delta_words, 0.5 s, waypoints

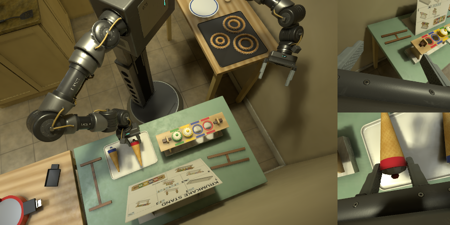R -217 1050 250, 18 91 -36, -95 7 -30, 47. L 459 823 485, -30 50 -81, -94 0 35, 110. Base. Camera 1149, -3 93 37, 100 3 0

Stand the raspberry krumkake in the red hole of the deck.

R right 101 up 99 near 35 tipaway 22 cw 14 tipright 3 close 3 L right 0 B500500500
